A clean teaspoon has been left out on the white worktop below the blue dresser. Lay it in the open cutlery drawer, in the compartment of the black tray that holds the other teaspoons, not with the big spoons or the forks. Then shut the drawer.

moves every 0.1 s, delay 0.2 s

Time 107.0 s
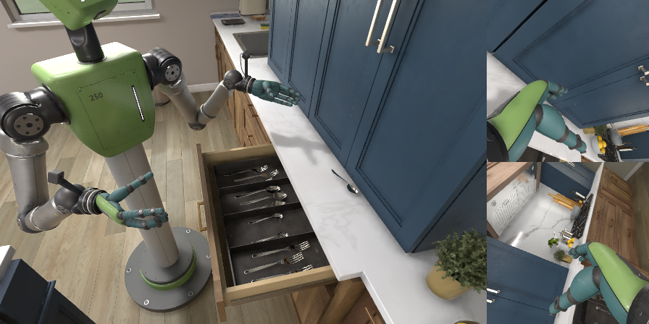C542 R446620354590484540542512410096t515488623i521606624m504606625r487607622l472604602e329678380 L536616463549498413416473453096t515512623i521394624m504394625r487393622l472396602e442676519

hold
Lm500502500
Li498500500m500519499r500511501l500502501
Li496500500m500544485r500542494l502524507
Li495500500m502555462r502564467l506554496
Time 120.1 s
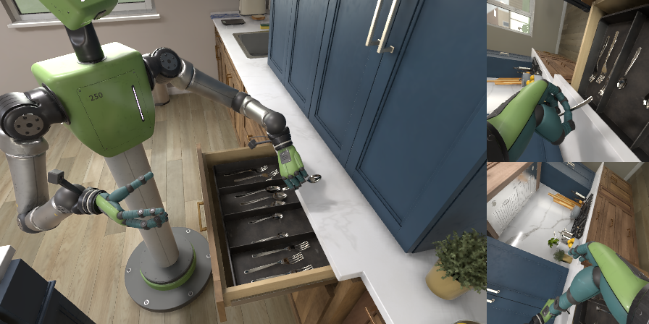C542 R446620354590484540542512410096t515488623i521606624m504606625r487607622l472604602e330678380 L541666401554584493511501599000t518461606i520447608m506457569r490459561l479460555e496646505

L465536489501496514500
L475544492501498516500
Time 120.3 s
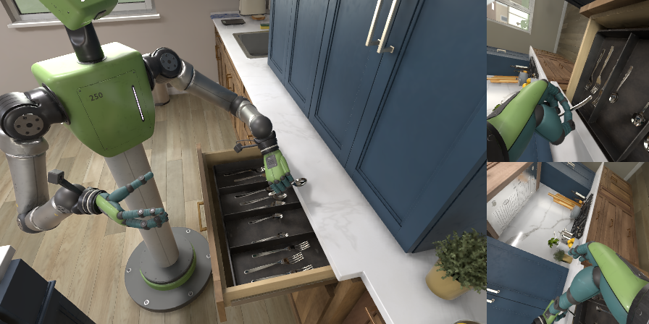C542 R446620354590484540542512410096t515488623i521606624m504606625r487607622l472604602e330678380 L529669398549587496507500600000t518461606i519447608m506457569r490459562l479460556e494650503

L482551494500499517500
L487553496500499517500m500499500
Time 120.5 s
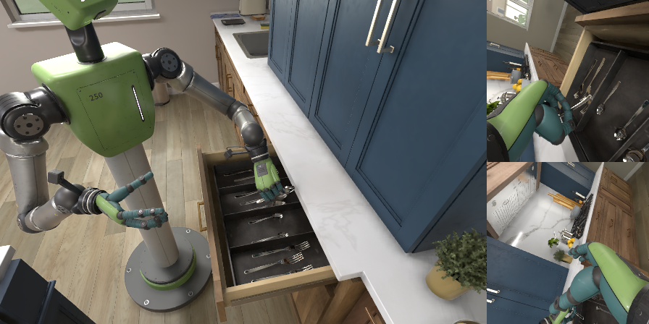C542 R446620354590484540542512410096t515488623i521606624m504606625r487607622l472604602e330678380 L521676395541591498504500600000t518461606i519447608m506457570r490459562l479460556e491654500

L490552497501499517500
L492549497501499515500
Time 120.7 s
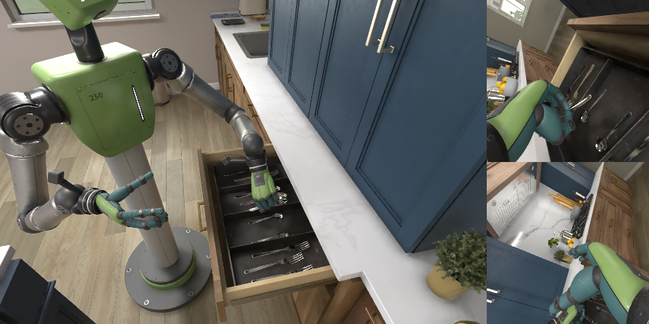C542 R446620354590484540542512410096t515488623i521606624m504606625r487607622l472604602e330678380 L516687394529596499503500600000t518461606i519447608m506457570r490459562l479460556e488658499

L493544497500499511500
L496535499499499506500
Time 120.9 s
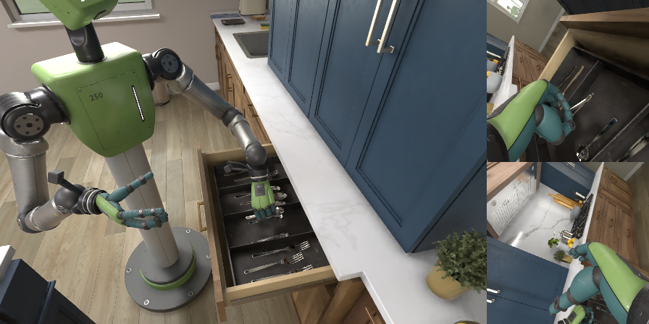C542 R446620354590484540542512410096t515488623i521606624m504606625r487607622l472604602e330678380 L513698393517599500502500600000t518461606i519447608m506456569r490459562l479460556e486660498

L498526500
L500520500
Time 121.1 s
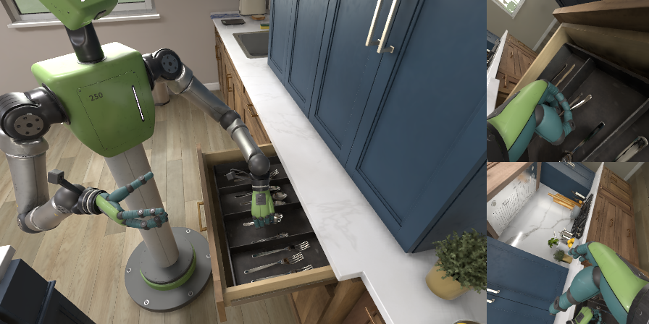C542 R446620354590484540542512410096t515488623i521606624m504606625r487607622l472604602e330678380 L511709393507600500502500600000t518461606i519447608m506456569r490459562l479460556e483662497

L500517499t500497499
L500513499500500500500
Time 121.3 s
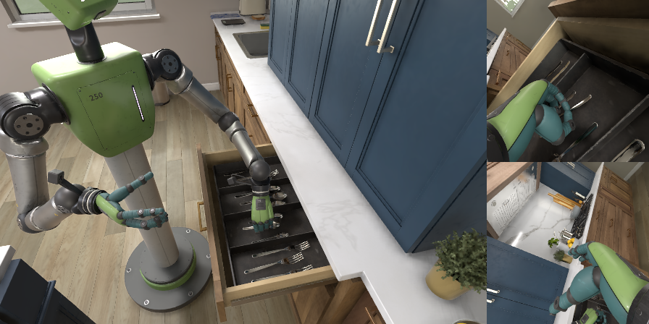C542 R446620354590484540542512410096t515488623i521606624m504606625r487607622l472604602e330678380 L511714393505600500501500600000t518461606i519447608m506456569r490459562l479460556e482664496

L500507500
hold
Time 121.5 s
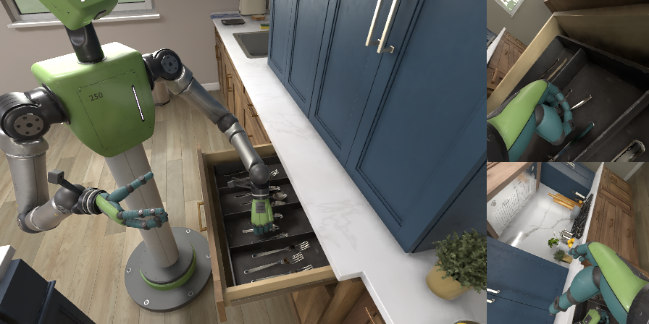C542 R446620354590484540542512410096t515488623i521606624m504606625r487607622l472604602e330678380 L510718392505600500501500600000t518461606i519447608m506456569r490459562l479460556e481665495

hold
Lt500498499i500502499
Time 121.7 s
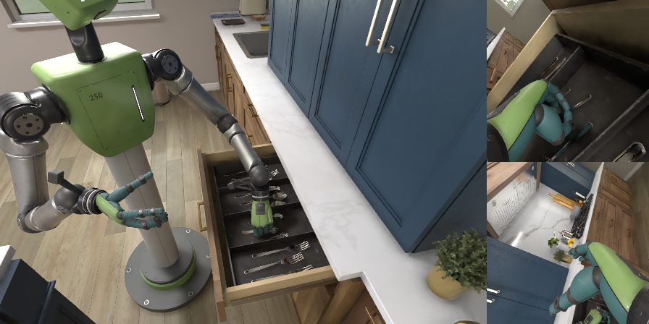C542 R446620354590484540542512410096t515488623i521606624m504606625r487607622l472604602e330678380 L510719392505600499501501600000t518461606i519447607m506456569r490459562l479460556e480665495

Lt500499500i500501500
Lt500501500i500499500
Lt500502500i500498500
Lt500503500i500497500
Lt500503500i499497500
L501501501t500507501i499492501m500500501r500500501l500500501
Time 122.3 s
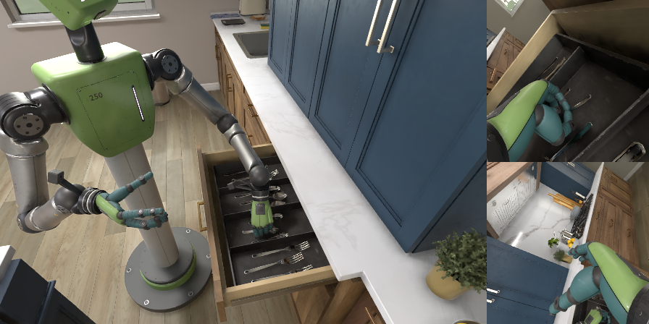C542 R446620354590484540542512410096t515488623i521606624m504606625r487607622l472604602e330678380 L510720392505600499501501600000t518461605i519447607m506456570r490459562l479460556e480665495

Lt500507501i499492501m500500502r500500502l500500502
Lt500504501i499494501m500501503
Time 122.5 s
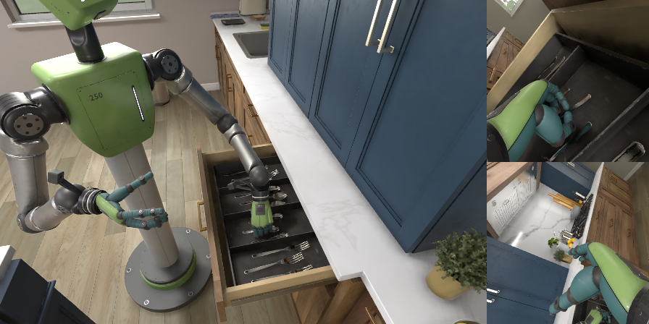C542 R446620354590484540542512410096t515488623i521606624m504606625r487607622l472604602e330678380 L510720392505600500501500600000t518464605i519444607m506456570r490459562l479460556e480665495

Lt499500500i500499500m500500503r500500502l500500502
L500497500t500498500i500501500
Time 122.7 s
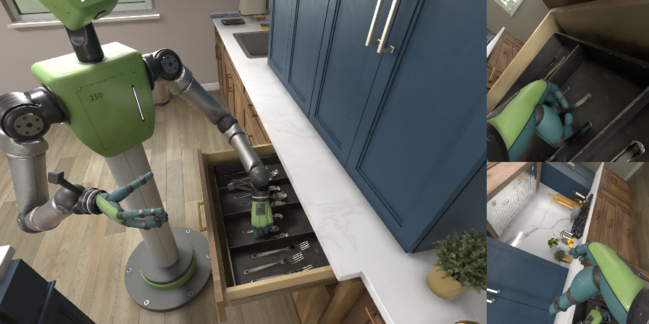C542 R446620354590484540542512410096t515488623i521606624m504606625r487607622l472604602e330678380 L510720392505600500501500600006t518468606i518439608m506456571r490459563l478460557e480665495

L500488500t500499500
L499479500m500500501r500501501
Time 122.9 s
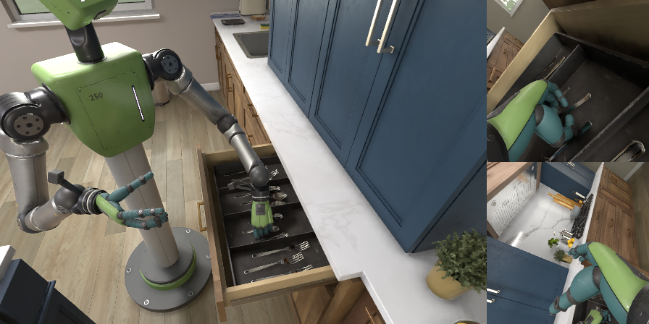C542 R446620354590484540542512410096t515488623i521606624m504606625r487607622l472604602e330678380 L511720392505600500501500600007t518469606i518437608m506457573r490459564l478460558e480665495

L498470500
L493464499499498499500e502497505
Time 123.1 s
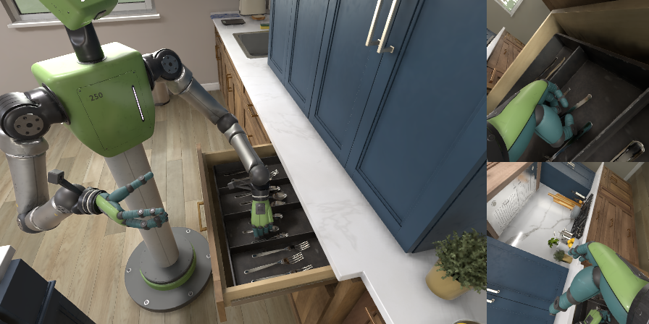C542 R446620354590484540542512410096t515488623i521606624m504606625r487607622l472604602e330678380 L510718393505600500501500600006t518468606i518438608m506456573r490459565l478460559e481665496

L482457498497495498500e497501508
L471454497495493497500
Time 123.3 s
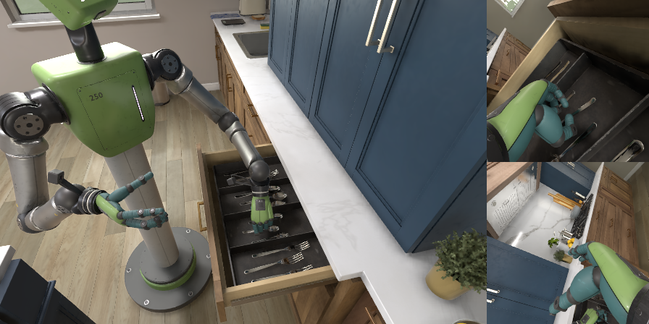C542 R446620354590484540542512410096t515488623i521606624m504606625r487607622l472604602e329678380 L510710392506600499501501600006t518468606i518438608m506456574r490460566l478460559e482663497

L463452496493491496500
L458455495492489495500
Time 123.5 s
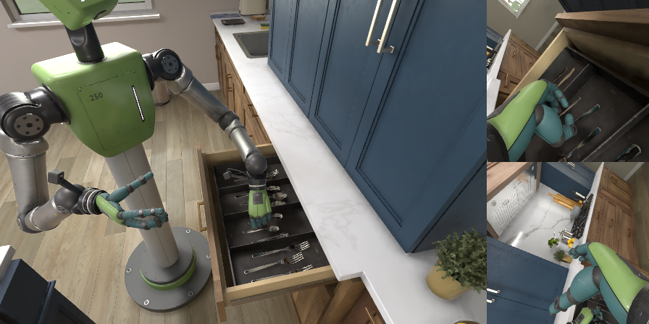C542 R446620354590484540542512410096t515488623i521606624m504606625r487607622l472604602e329678380 L507703392507600498498503600006t518468606i518438608m506456574r490460566l478460559e482664498

L452461494491488495500
L445470492490486494500
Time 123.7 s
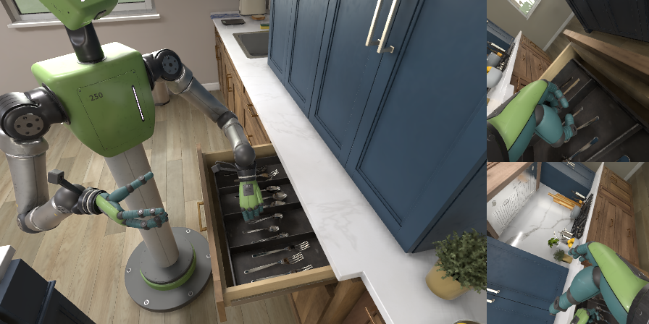C542 R446620354590484540542512410096t515488623i521606624m504606625r487607622l472604602e329678380 L499692391510599493491508599006t518468606i518438608m506456574r490460566l478460559e480665500

L439482492489484493500
L436491492488484493500
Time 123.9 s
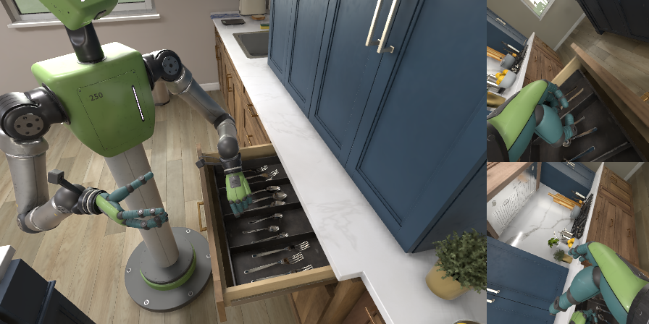C542 R446620354590484540542512410096t515488623i521606624m504606625r487607622l472604602e329678380 L487682389517598486481517597006t518468606i518438608m506456574r490460566l478460559e471671498

L437499492488484493500
L437506492488483493500e433518495
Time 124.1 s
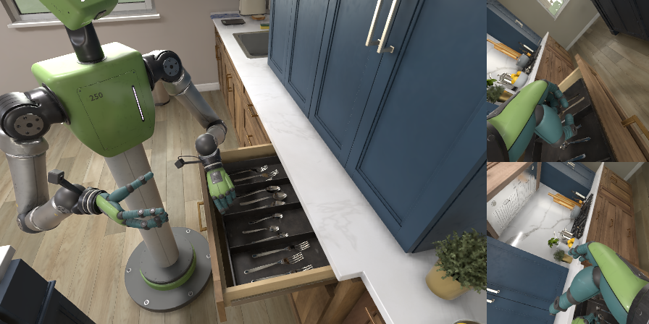C542 R446620354590484540542512410096t515488623i521606624m504606625r487607622l472604602e329678380 L477679388522596481473524593006t518468606i518438608m506456574r490460566l478460559e464675496

L503498500499500499500
R500500500
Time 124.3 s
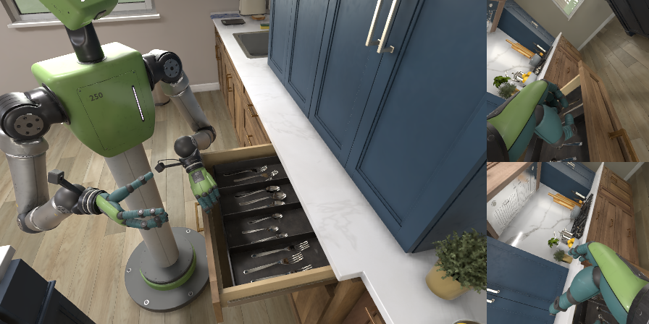C542 R446620354590484540542512410096t515488623i521606624m504606625r487607622l472604602e330678380 L468678386527594478467531589006t518468606i518438608m506456574r490460566l478460559e455679495

L500499500
hold
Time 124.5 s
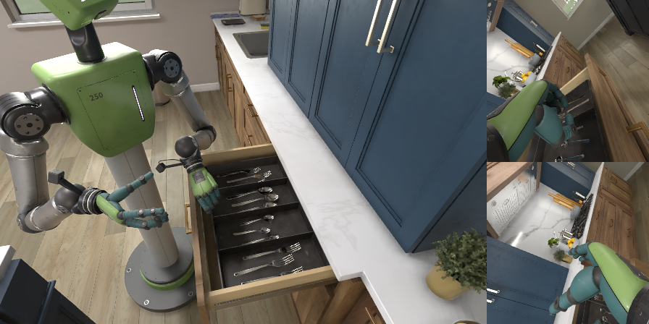C542 R446620354590484540542512410096t515488623i521606624m504606625r487607622l472604602e329678380 L468677386527593477467532589006t518468606i518438608m506456574r490460566l478460559e455679495

hold
hold
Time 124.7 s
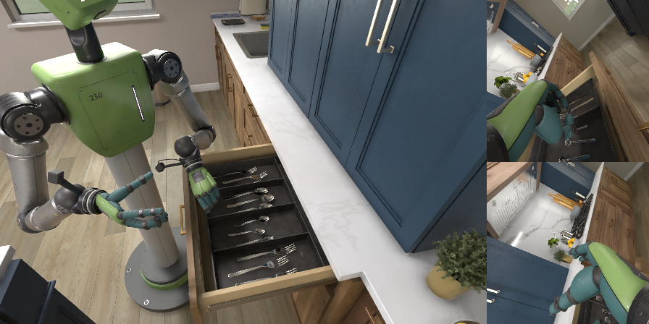C542 R446620354590484540542512410096t515488623i521606624m504606625r487607622l472604602e330678380 L468677386527593477467532589006t518468606i518438608m506456574r490460566l478460559e455679495

hold
hold
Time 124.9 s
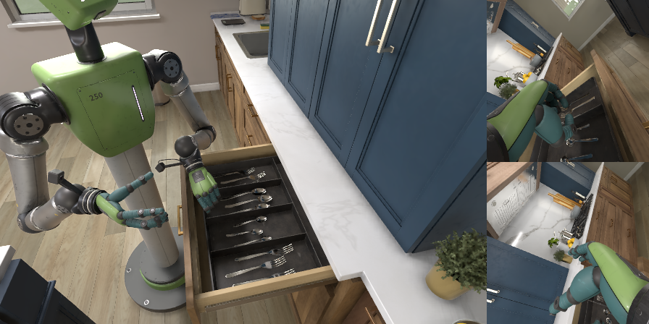C542 R446620354590484540542512410096t515488623i521606624m504606625r487607622l472604602e330678380 L468677386527593477467532589006t518468606i518438608m506456574r490460566l478460559e455679495

Le505498500
Le521492501
